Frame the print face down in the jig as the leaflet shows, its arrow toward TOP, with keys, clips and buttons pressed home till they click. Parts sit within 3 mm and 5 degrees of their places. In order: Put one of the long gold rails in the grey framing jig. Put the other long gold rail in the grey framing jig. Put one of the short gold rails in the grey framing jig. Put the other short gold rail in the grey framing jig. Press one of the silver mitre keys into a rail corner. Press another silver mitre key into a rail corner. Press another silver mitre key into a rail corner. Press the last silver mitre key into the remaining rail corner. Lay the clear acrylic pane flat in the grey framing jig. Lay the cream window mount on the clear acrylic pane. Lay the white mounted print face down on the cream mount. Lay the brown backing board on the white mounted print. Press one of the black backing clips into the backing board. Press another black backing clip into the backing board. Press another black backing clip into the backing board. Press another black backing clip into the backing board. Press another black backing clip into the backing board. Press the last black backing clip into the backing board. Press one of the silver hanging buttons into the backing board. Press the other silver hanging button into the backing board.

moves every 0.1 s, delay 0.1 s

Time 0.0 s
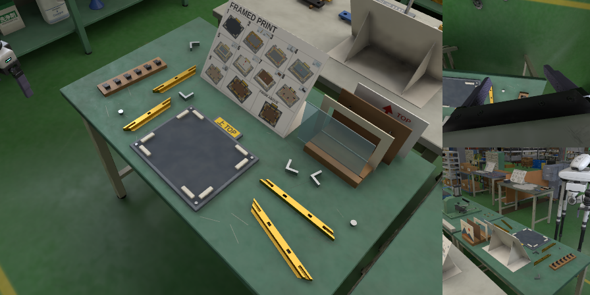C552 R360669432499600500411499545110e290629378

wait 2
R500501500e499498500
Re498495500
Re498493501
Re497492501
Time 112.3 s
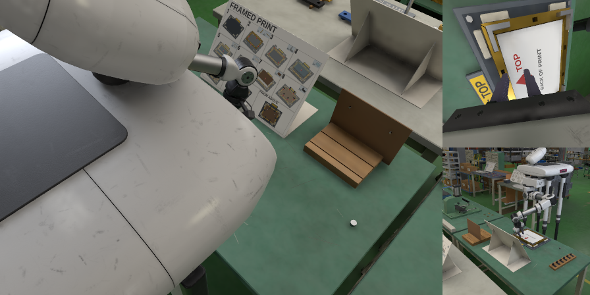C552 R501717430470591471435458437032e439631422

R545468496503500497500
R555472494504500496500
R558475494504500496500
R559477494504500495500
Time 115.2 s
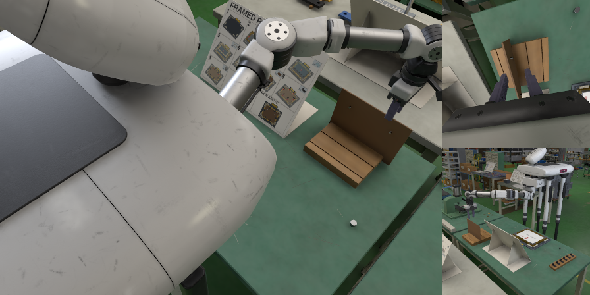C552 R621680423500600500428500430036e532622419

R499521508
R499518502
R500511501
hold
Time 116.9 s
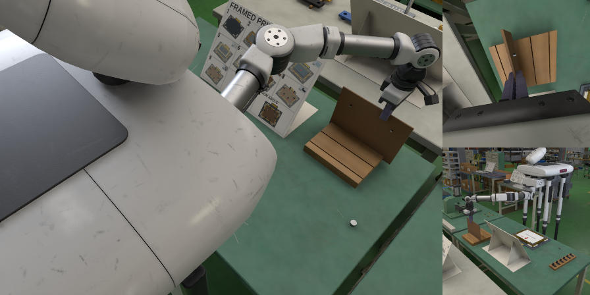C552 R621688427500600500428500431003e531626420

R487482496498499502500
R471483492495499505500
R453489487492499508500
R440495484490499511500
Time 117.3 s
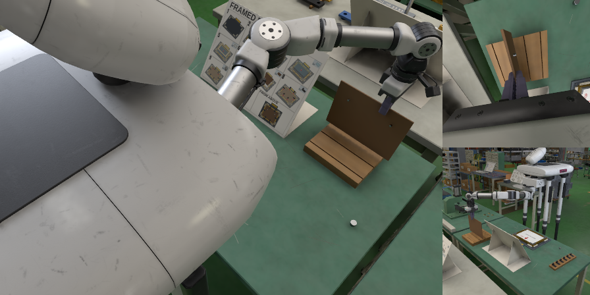C552 R615681425497600497429496430003e527623422

R434500485489499512500
R432502488489500511500e453498516
R431503491490501510500e451499514
R431502493491502510500e451500511
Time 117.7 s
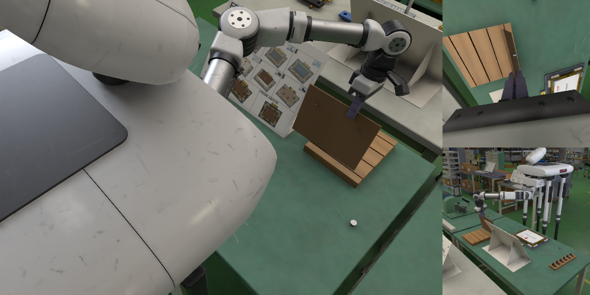C552 R589680419483597482431475432003e509621429

R432502496491503509500e452500508
R432503499492503509500
R432503501493504508500
R432503502494505507500
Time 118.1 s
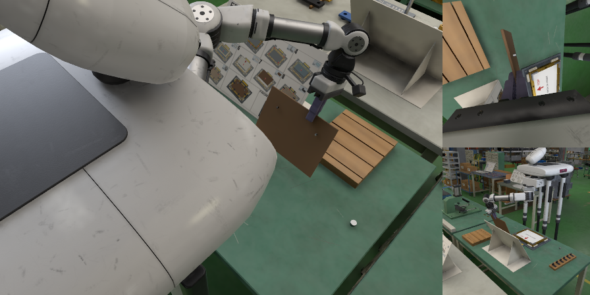C552 R560682417470591472433459438003e488621433

R432503503494505507500
R432503503494505507500e451494491
R432503503495505507500e455482485
R432504503495504507500e457483483
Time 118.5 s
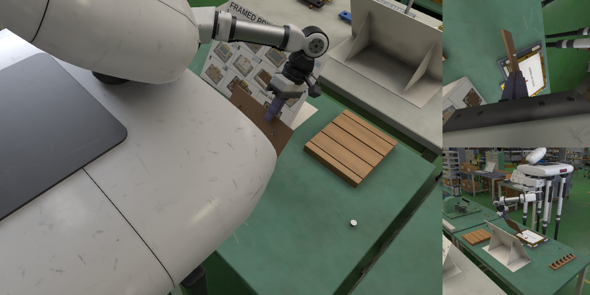C552 R532683418460585467434448446003e467620431

R433506503495504507500e456491483
R436510504496504506500e458499483
R449514503497504505500
R465516502498503504500
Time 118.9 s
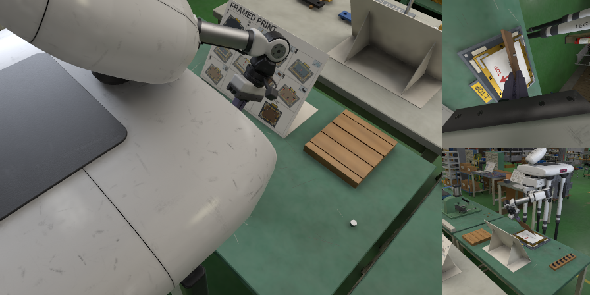C552 R504686419450579465436439454003e448616423

R483511501
R494504500
hold
R500500500
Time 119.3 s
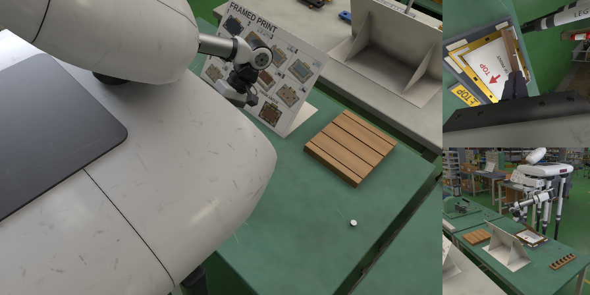C552 R495690419447577464437436457003e442617421

hold
hold
R500505500
R499511499500500501500
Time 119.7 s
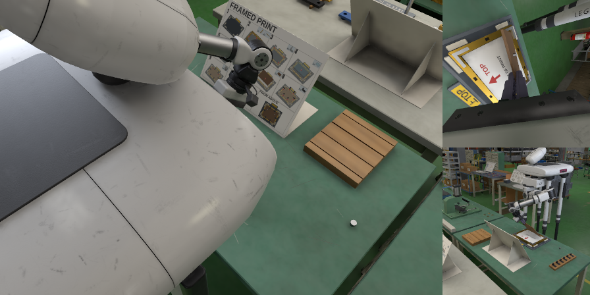C552 R495691419447577464437436457003e442617421

R497512499499498501500
R496509500500496501500
R493505501500494500500
R490501501500492500500
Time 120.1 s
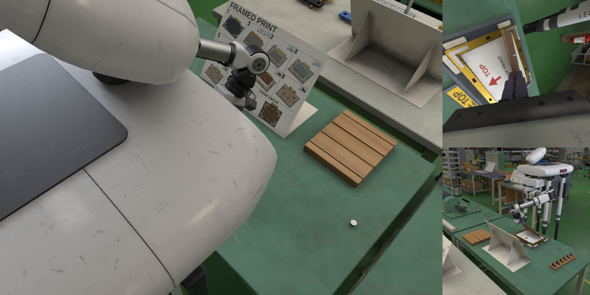C552 R493695419448576462439435454003e442620422

R489500501500491500500
R491500500500491500500
R493501499500494501500
R495501499
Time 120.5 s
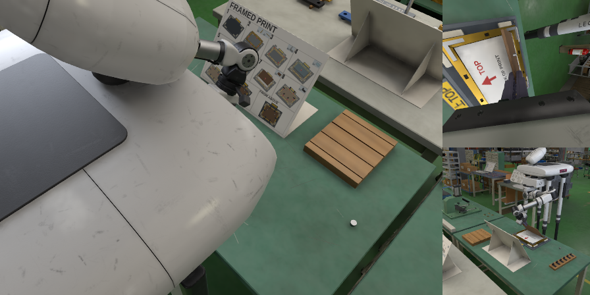C552 R489696419453577456445436447003e437620419

hold
R499500500500500500500
R500500500
hold
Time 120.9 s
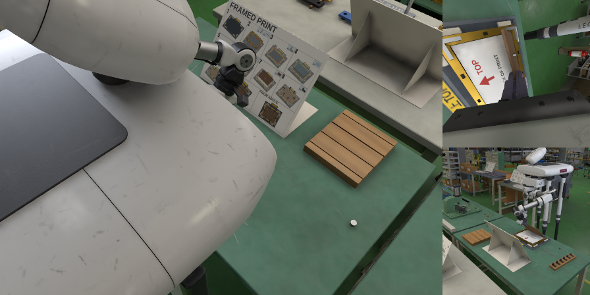C552 R488696419453576455445435447003e436620418

R500500500500500500529
hold
hold
hold
hold
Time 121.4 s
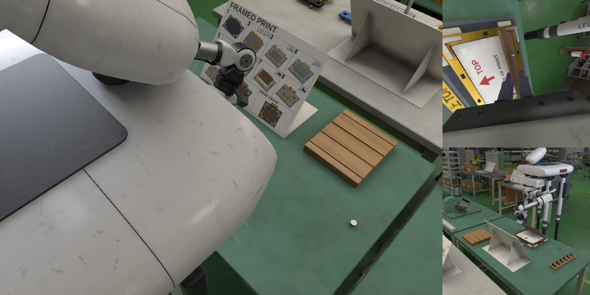C552 R488696419453576455445435447020e436620418

hold
R501501501
R507509506502500497500
R514519512505500494500
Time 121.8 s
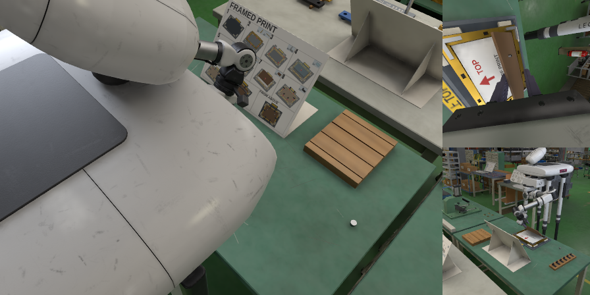C552 R489696419454577456445436446032e436620418

R517527515507500493500
R516531516508500493500
R513531513507500493500
R509528509506500493500
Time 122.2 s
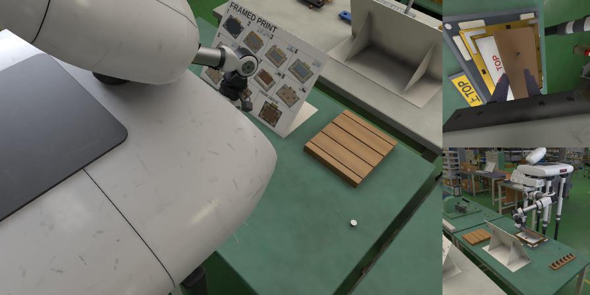C552 R494706425460584463440446441032e437626421

R506523506505500495500
R504520504504500496500
R504516503503500497500
R503513502502500497500
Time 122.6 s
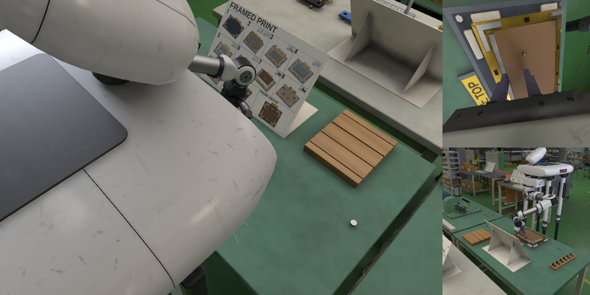C552 R498718428468589469436455438033e437632421

R503507502
R503502503
R503500503
R502500503
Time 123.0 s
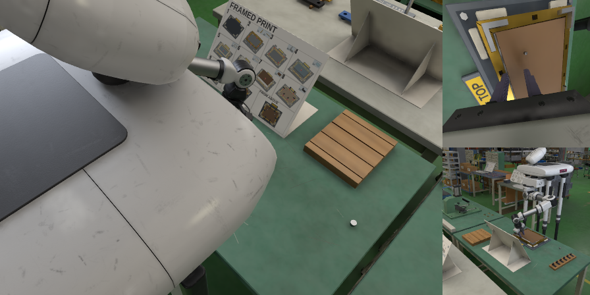C552 R499720430469590470435457437032e437634422

hold
hold
R501500500
hold
R501498500501499500497
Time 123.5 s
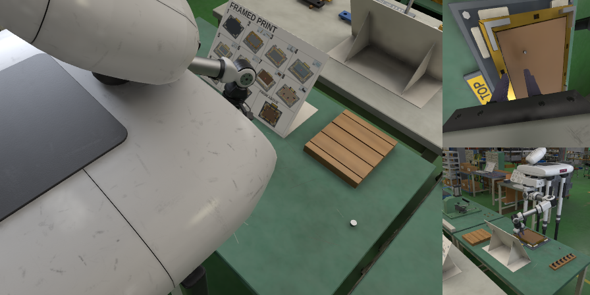C552 R499720430469590470435457437032e438634422

R502489500501497500500
R507480502501494499500
R518485505502484498500
R530497507503473498500
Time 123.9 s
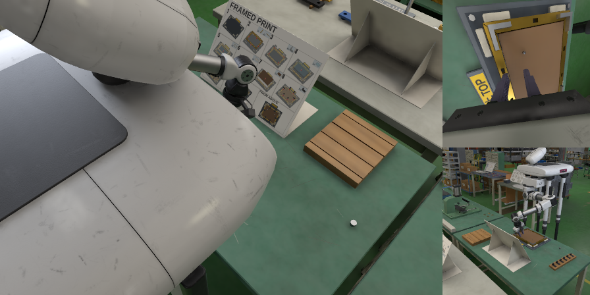C552 R501716430471591470438459434029e437632422

R538503509504466497500
R542502511506464497500
R543500512506462498500
R543498512506462499500
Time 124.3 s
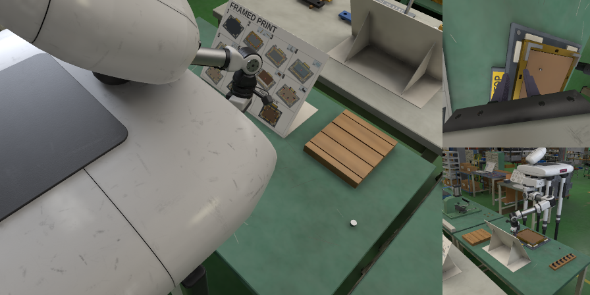C552 R516716434489594467472465410029e441634424

R541497513507462500500
R540496513507464501500
R533496511505469501500
R524497508504477501500
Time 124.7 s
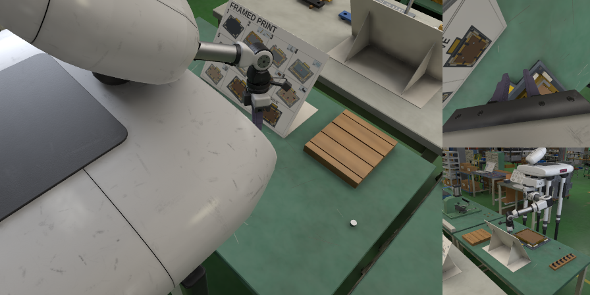C552 R533714440505597475524475406029e448633427

R513499504503487500500
hold
R500500500
hold
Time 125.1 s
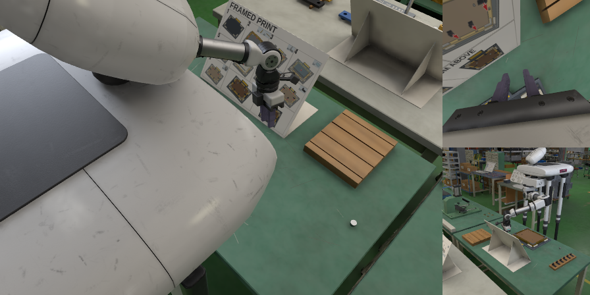C552 R540714442510598481544478413029e452631429

hold
B498503504
B494509512
B488516521
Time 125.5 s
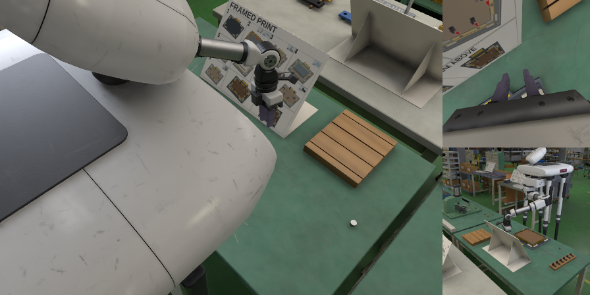C552 R538714443510598481545478413029e451631429

B484522529
B480527536
B476532542
B473535547
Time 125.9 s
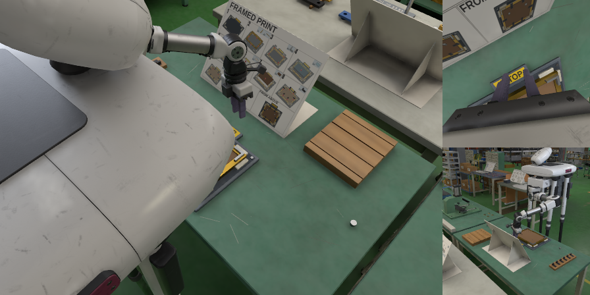C552 R513714453511598482552478418029e430631431

B470538551
B469540554
B468540555
B469540555
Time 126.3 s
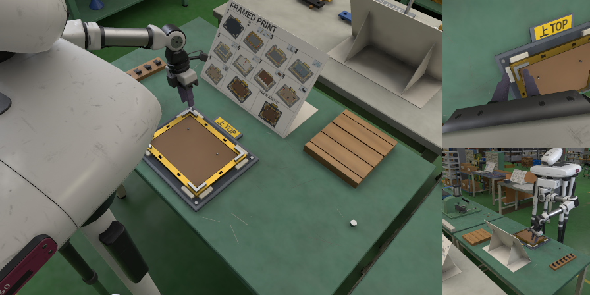C552 R468714464514598484564478426029e392631430

B469539553
B471537550
B474534546
B477530541
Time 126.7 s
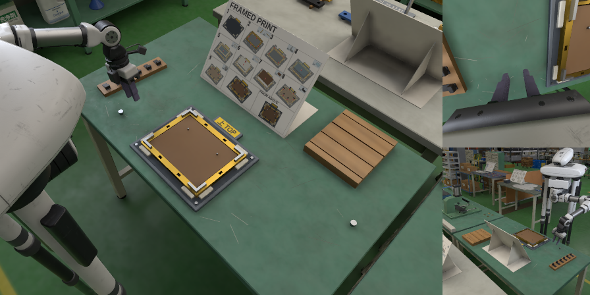C552 R423714469517598486575478437029e351631423

B481525534
B485520527
B490514519
B495507510
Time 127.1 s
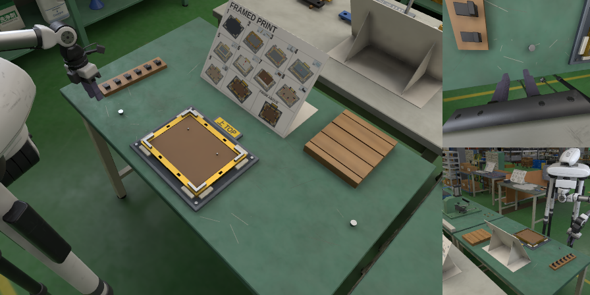C552 R395714468518598488580478445029e325631414

hold
hold
R507502511501490502500
R513503522502480503500
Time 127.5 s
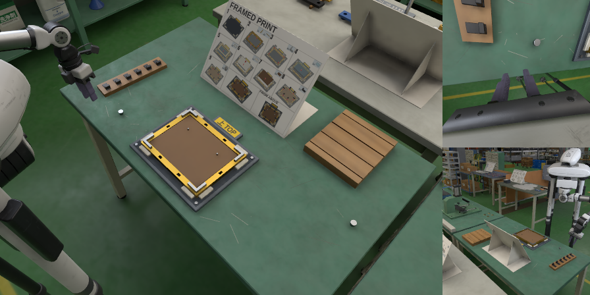C552 R392714468518598488582479446029e322631413

R519504531502472504500
R522505536501467506500
R523505538501464507500
R523504538501464507500
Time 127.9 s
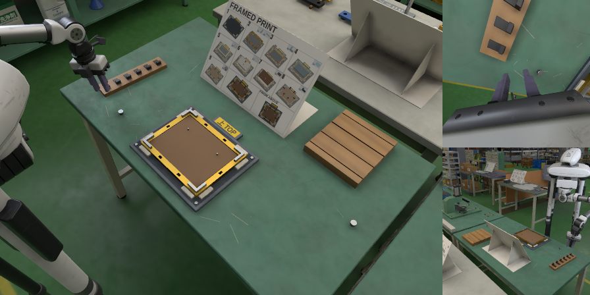C552 R400716482514599497598486485029e330630422

R523503538500464507500
R523501537499465506500
R522499535499466506500
R520498531499469506500
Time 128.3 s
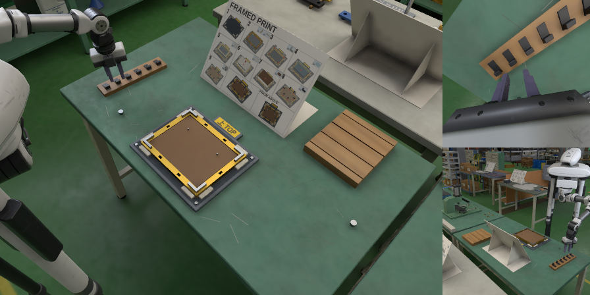C552 R410716498505600501593495536029e347628434

R515505523499477504500
R509511514499485502500
R503510506
hold
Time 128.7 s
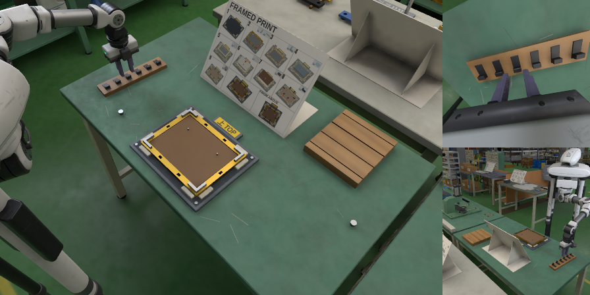C552 R416719506500600500578500563029e361631441

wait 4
R500500500
R499500500
hold
hold
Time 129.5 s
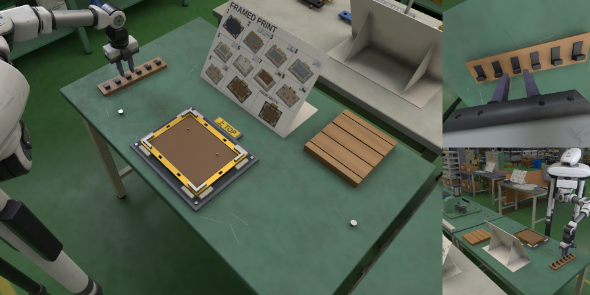C552 R415719507500600500578500563029e361632441

hold
R501506501500499500500
R501512502
R501514501
R501512501
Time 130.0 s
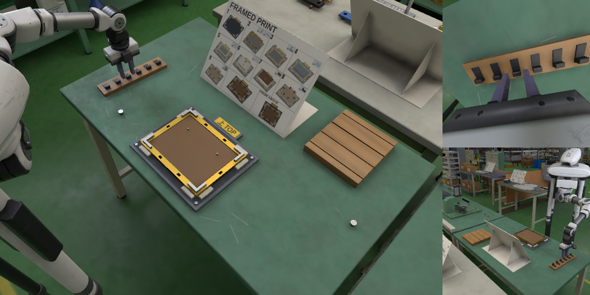C552 R415721507500600500577500563029e362633441

R500507500
hold
hold
R500500500500500500471
hold
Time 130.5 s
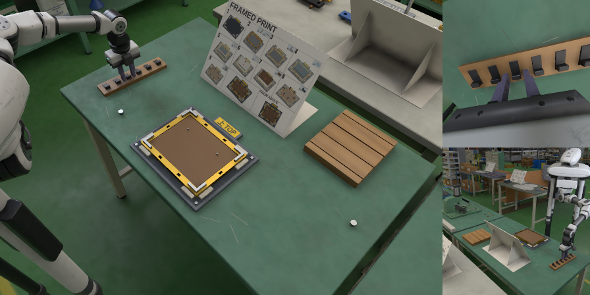C552 R416725507500600500577500563029e362635442

hold
hold
hold
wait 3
R500493500
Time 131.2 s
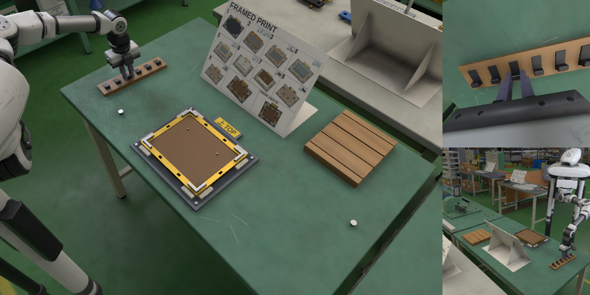C552 R416725507500600500577500563017e362635442

R501485498500502500500
R506483492500512500500
R511486485500522500500
R515492479500530500500
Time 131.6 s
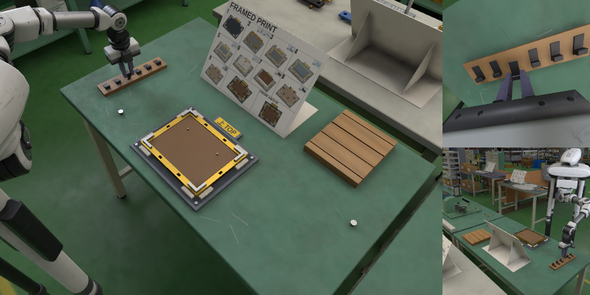C552 R417719505500600500584500554017e361632441

R516497476500535500500
R518500474500537500500
R518501474500537500500
R518502474499537499500
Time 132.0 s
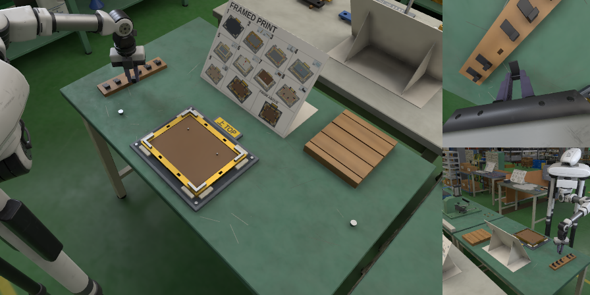C552 R424718495499600501600501506017e360630440

R518502474499537499500
R518501474500536500500
R518500474500536500500
R518499474499537500500
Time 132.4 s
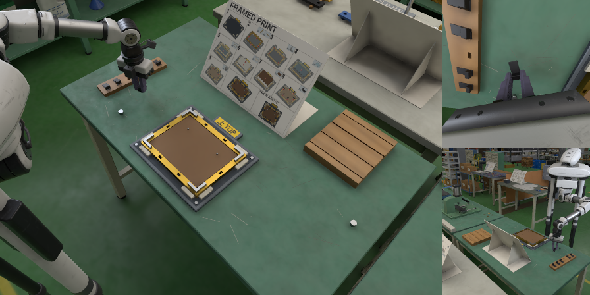C552 R432719484500600501589501454017e360629440

R518499474499537500500
R518498474500537499500
R518497474500537499500
R518496475500537500500
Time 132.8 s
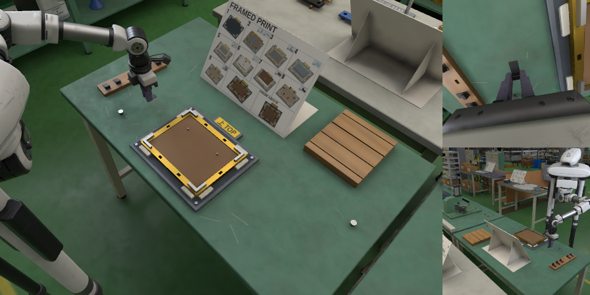C552 R440718473500600500551500414017e361629440

R518496475500536500500
R518495474499536500500
R517495474499537500500
R517494474500537500500
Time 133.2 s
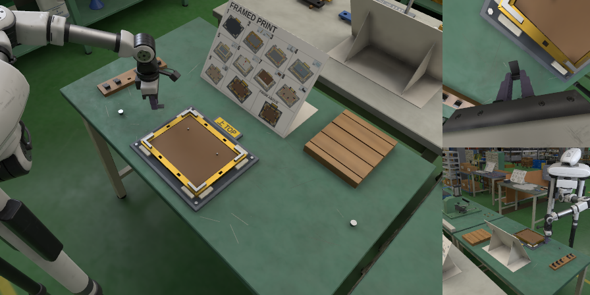C552 R447716462500600500500500400017e365629441

R518494474500537499500
R518496474500536499500
R517499476500535500500
R514505480500528500500
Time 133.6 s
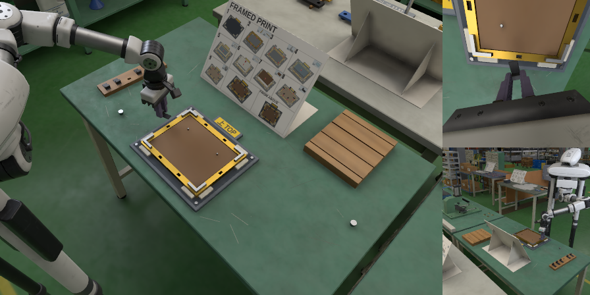C552 R455715451500600500448500414017e369628443

R509509486499520500500
R505508493499510500500
R502503498500503500500
hold
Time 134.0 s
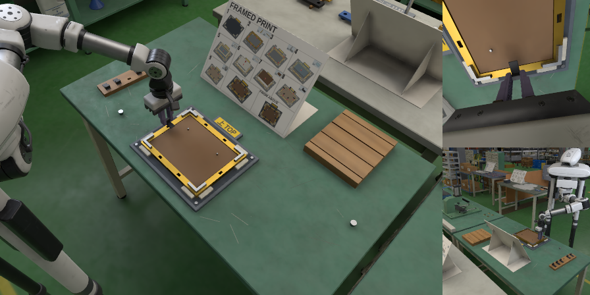C552 R458717446500600500429499430017e373630444

hold
hold
R500506501500501500500
R500511501
R500513500
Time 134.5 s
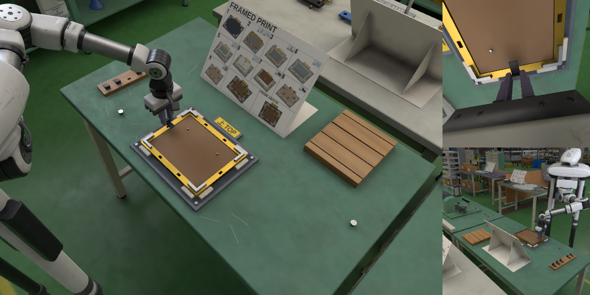C552 R458718446500600500428500430017e374631444

R500510500
R500506500
hold
hold
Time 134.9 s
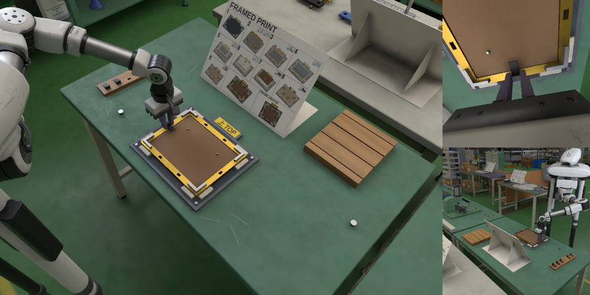C552 R459722446500600500428500430017e374633444

R500506500
R500509500
R500509500
R500509500
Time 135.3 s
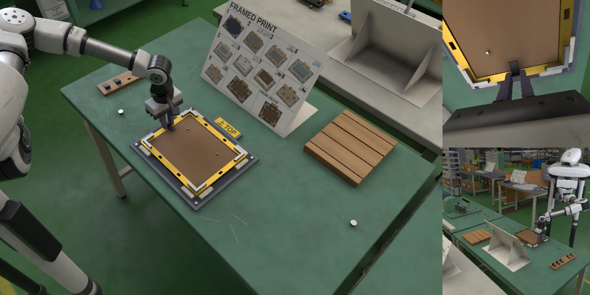C552 R458722446500600501428500430017e374633445

hold
hold
R500505500
R500502500499500500511
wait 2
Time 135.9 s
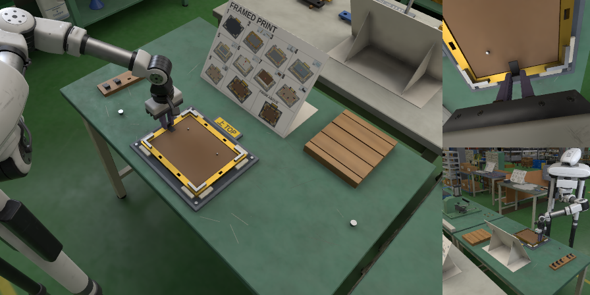C552 R458722446500600500428500431017e374633445

R500501500
hold
hold
R498487502
R494475507
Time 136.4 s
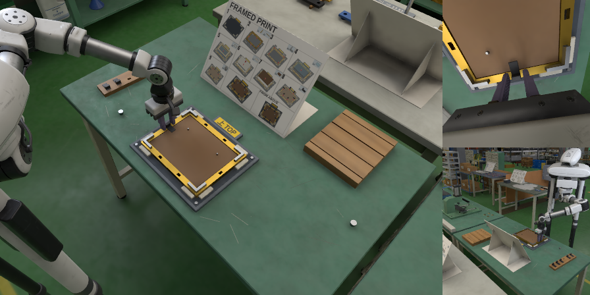C552 R458723446500600500428500431028e374633445

R481473521500501500503
R467480535
R458488545500502500500
R456494548
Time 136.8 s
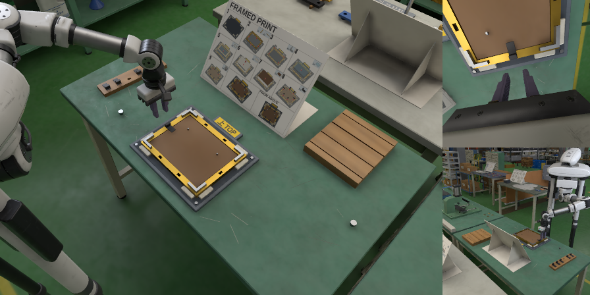C552 R451713454500600500427500431029e366628442

R455497548500502500500
R455499548500503500500
R455501548
R455503548501502500500
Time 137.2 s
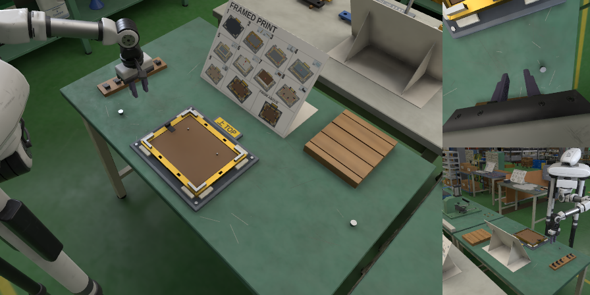C552 R432711474500600500425500434031e354628437

R455506548501502500500
R457510545500502500500
R467516534500502500500
R480520522
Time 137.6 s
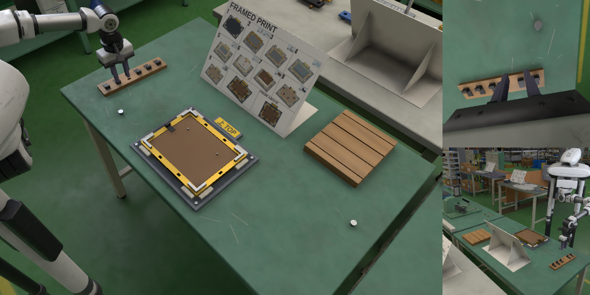C552 R413713494500600499423500436031e348633435

R491515510
hold
hold
hold
